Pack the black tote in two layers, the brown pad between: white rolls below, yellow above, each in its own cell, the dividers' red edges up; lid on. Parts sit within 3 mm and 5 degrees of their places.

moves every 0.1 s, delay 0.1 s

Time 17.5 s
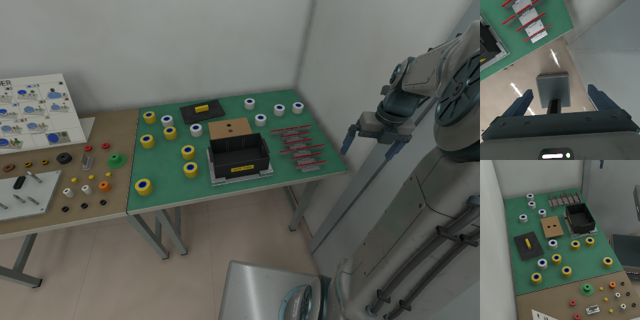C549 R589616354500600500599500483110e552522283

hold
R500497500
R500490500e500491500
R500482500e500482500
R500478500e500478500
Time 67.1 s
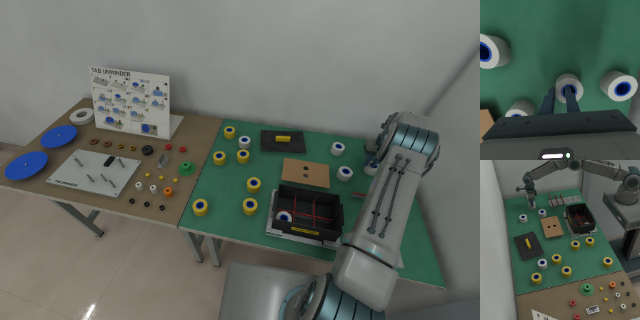C549 R641685400500600500597500478020e593589337

R500500500500500500496
R500500500500500500509
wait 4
R500490500
R500480499
R498468498
R493462494
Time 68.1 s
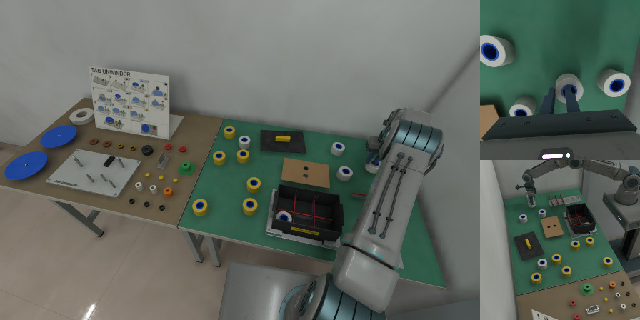C549 R641679400500600500597500478020e593586336

R481463483
R469469469
R462476461
R459483459
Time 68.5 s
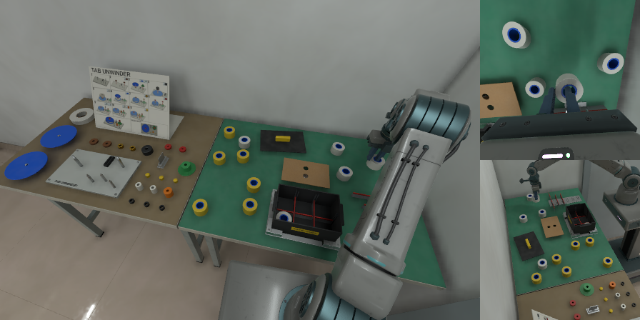C549 R631664391500600501597500477020e587567330

R457488458
R457490457
R457491457499500500500
R457491457
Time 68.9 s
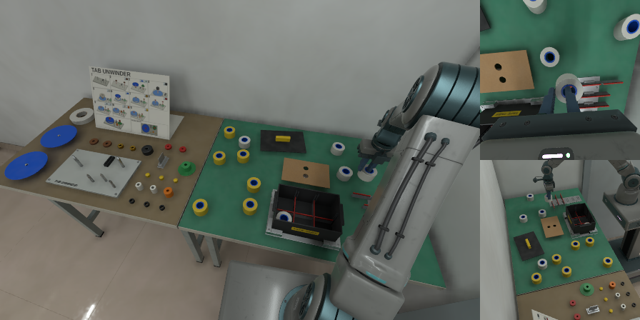C549 R613659373501600501597500477020e576546318

R457491457
R457491457
R458491458
R459491459
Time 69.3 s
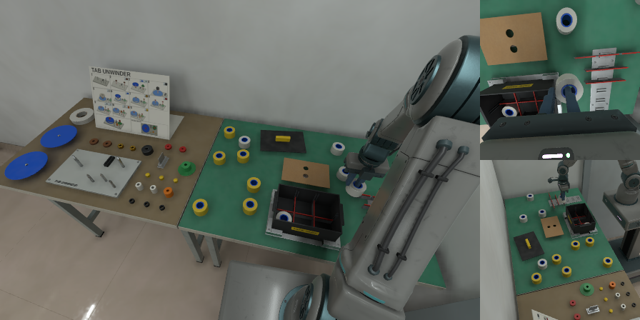C549 R594656354501600500597499477020e565533305

R462493462
R466496466
R471500471
R475503475
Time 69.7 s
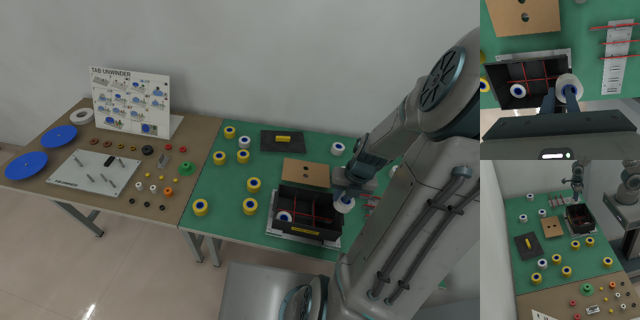C549 R578653338501600500597499477020e555525292

R480506481
R486509486
R492510492
R497509496
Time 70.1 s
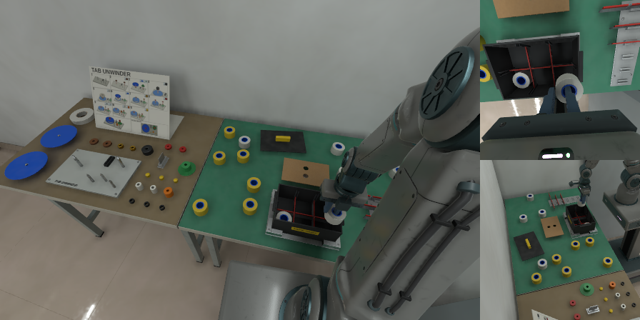C549 R570656330500600500597500478020e552523287

R499505499
hold
hold
hold
hold
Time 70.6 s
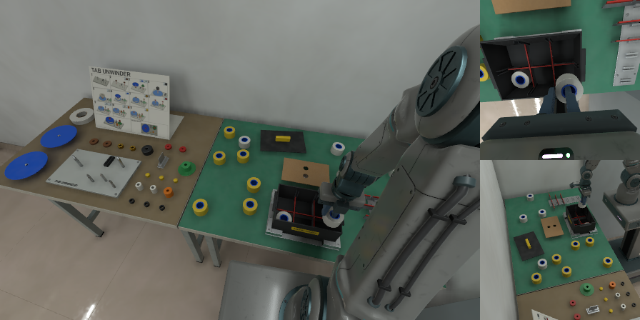C549 R570658330500600500597500477020e552524289

R500506501
R500514501
R500521501
R499525500
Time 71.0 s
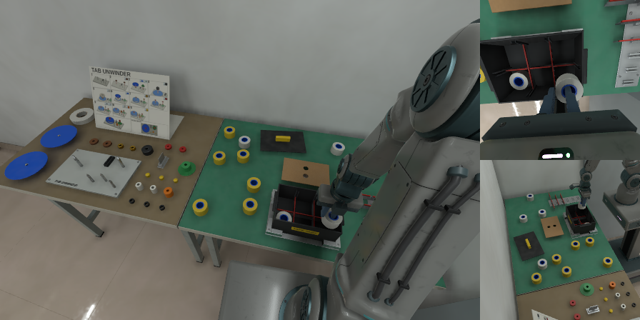C549 R570662330500600500597500477020e553525292

R499528500
R500528500
R500525500
R500522500
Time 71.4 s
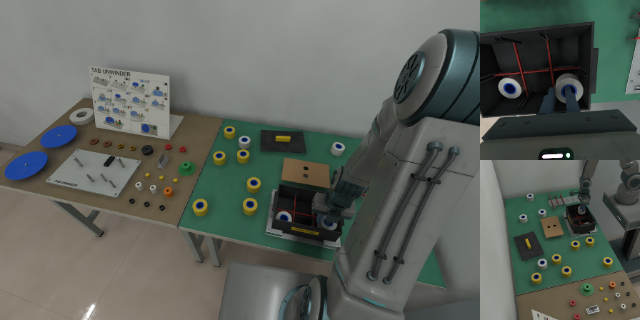C549 R570674330500600500597500478020e558531304

R500518500
R500514500
R500509500
R500506500
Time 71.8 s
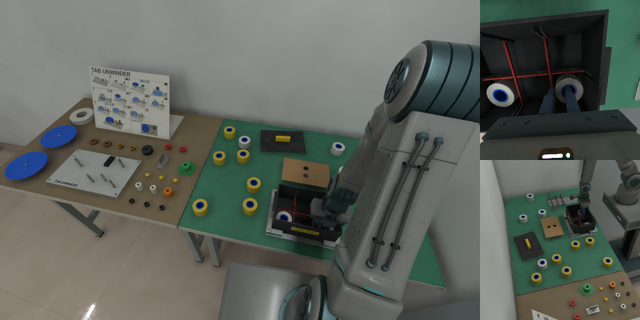C549 R570682330500600500597500478020e562537312

R500503500
hold
hold
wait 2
R500501500500500501510
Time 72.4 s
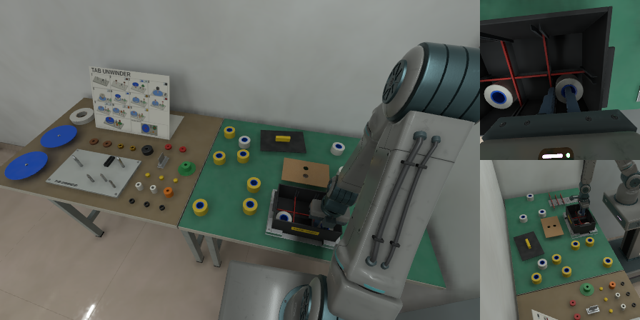C549 R570683330500600500597500477020e562538314

R500502500500500501503
hold
R500501499
R500501499
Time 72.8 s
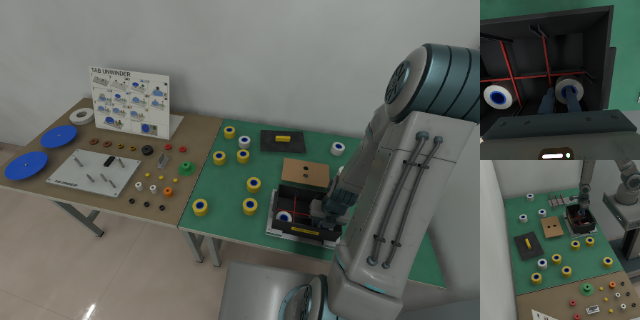C549 R570683330500600500597500477023e563538314

hold
R500499500
R500494500
R500487500500500500504
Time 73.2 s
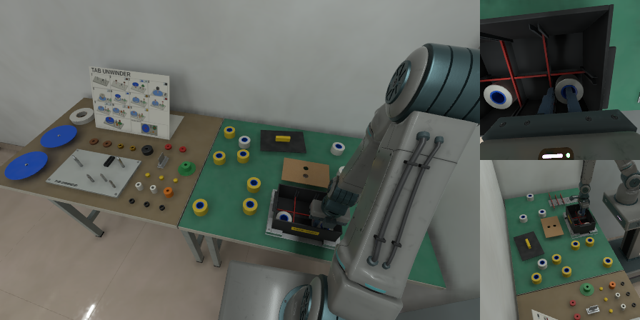C549 R570683330500600500597500477023e564538314

R500482500
R501475501
R502466503
R505457508
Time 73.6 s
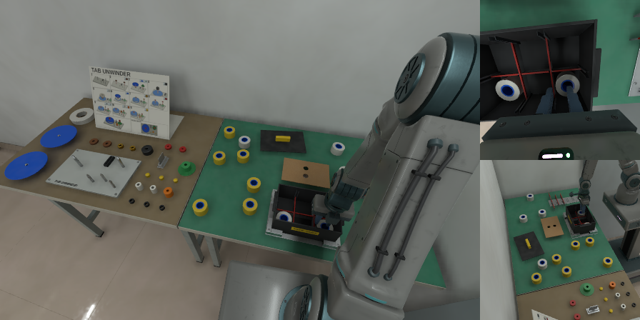C549 R570674330499600500597501477027e560533306

R509452515
R516457525
R524470537
R529489546e508511524
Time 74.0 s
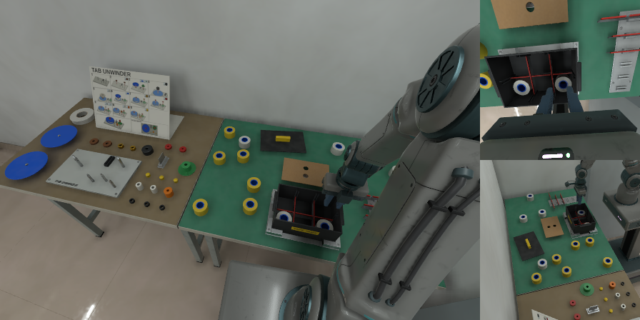C549 R575655339500600501597501477027e555525292

R530507549
R529517549
R530521548
R529522548
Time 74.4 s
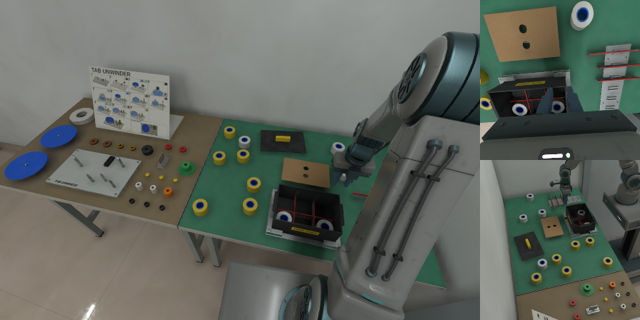C549 R588658360499600500597501477027e560532305

R528523547
R527522543
R525521539
R521520534
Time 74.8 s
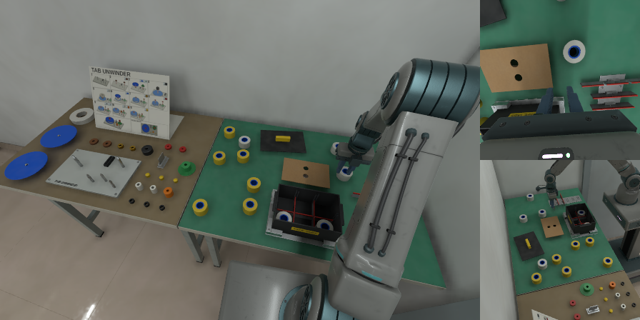C549 R600667379499600499597501477027e569546322

R517519528
R514518522
R510516516
R506514510
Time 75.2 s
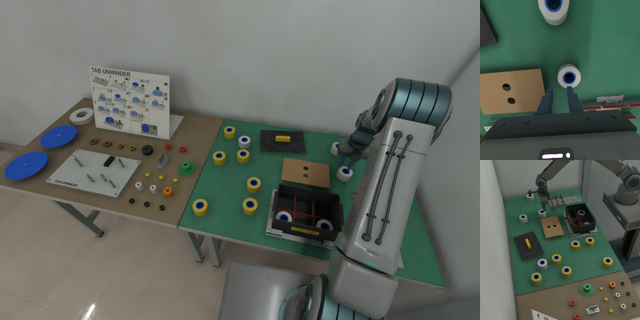C549 R607675390499600500597501478027e574559331

R503511505
R502507502
hold
hold
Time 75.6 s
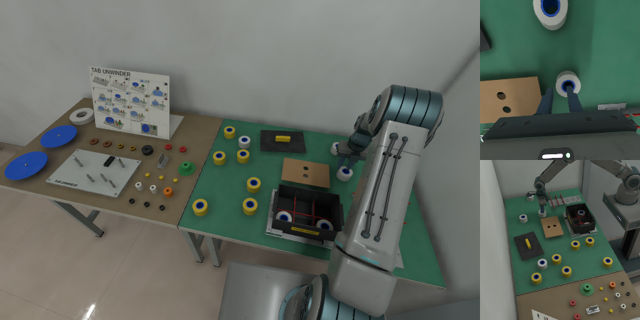C549 R608679392500600500597500477027e576564334

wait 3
R500503500
R500507500
R500509500
R500509500
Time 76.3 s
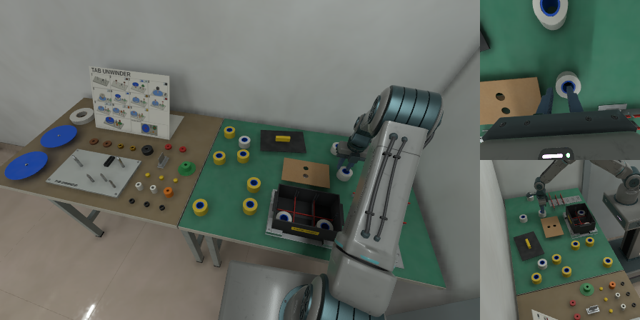C549 R608680393500600500597500478027e576565334

R500509500
R500508500
hold
hold
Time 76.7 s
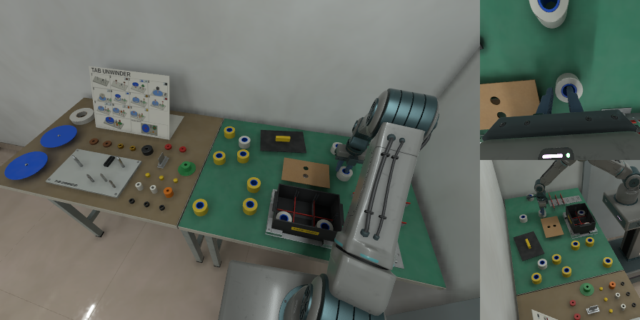C549 R608684392500600500597500478027e577567335

R500500500500499500497
hold
R500500500500500500497
hold
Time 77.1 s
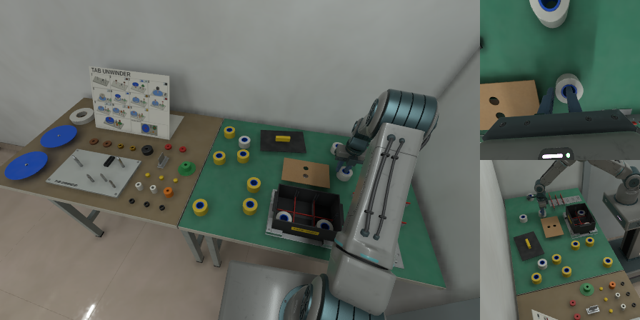C549 R608684393500600500598500478024e577567335

R500500500500500500497
hold
hold
hold
R500491500
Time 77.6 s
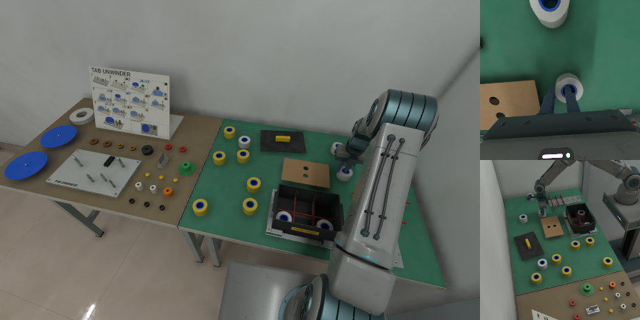C549 R608684393500600500598500478020e577567335

R500480499500500500496
R498469498500500500509
R496462496
R486460487
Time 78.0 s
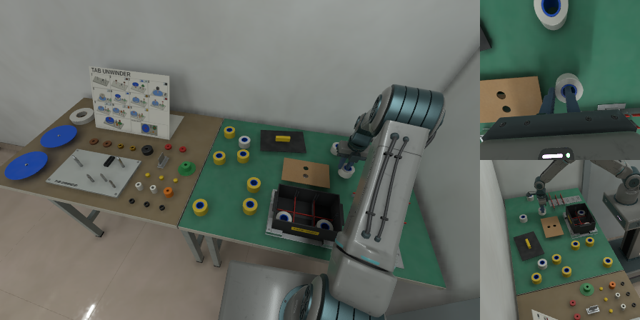C549 R608677392499600500598501478020e576562333

R475463474
R467470465
R463478460499500500500
R460485459
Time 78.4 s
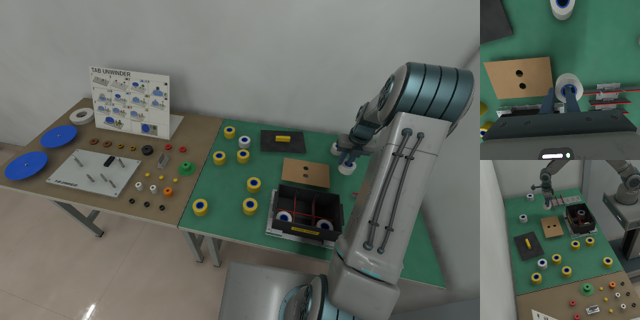C549 R599661383500600501598500478020e568547322

R459489458
R459491457
R459491457
R460491458
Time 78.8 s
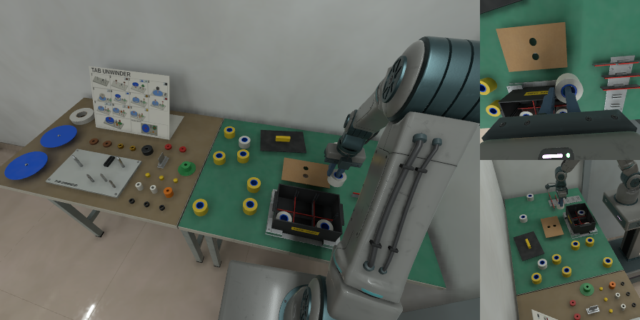C549 R581656364500600500598500478020e558534309

R461492459
R464494462
R468497466
R473500472
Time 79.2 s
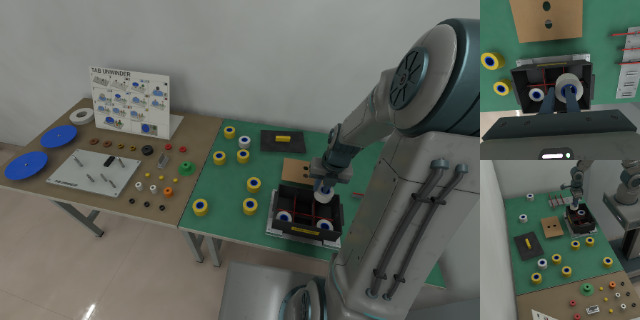C549 R564653347500600500598500478020e550525294

R477504477
R482508482
R487510487500501499500
R493510493
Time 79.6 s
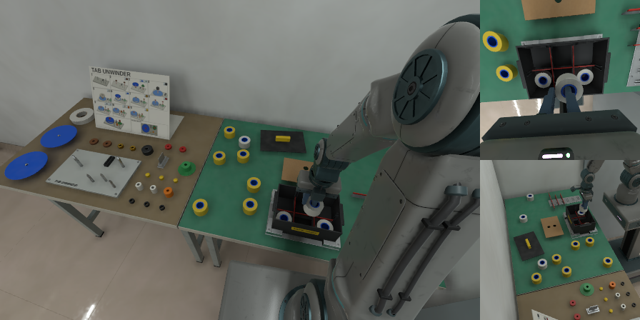C549 R554655336500600500598500478020e546523288

R497508497
R499505499
hold
hold
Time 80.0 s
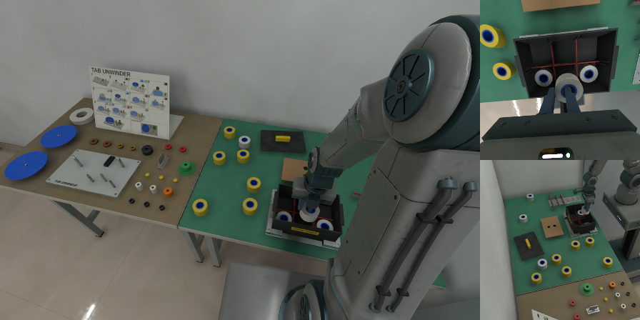C549 R552658334501600500597499477020e545524290

hold
hold
R501506500
R502514500
R502521500
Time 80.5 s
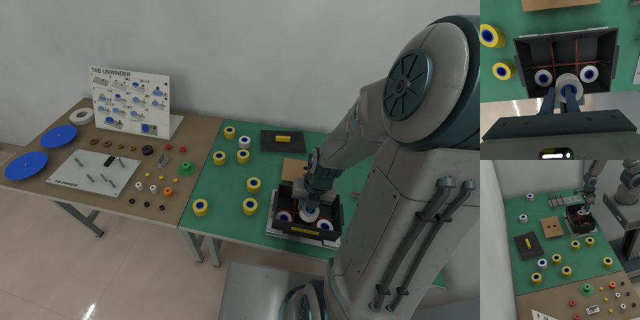C549 R552659334501600500597499477020e545524292

R501526500500499501500
R501528500
R501528500
R500526500
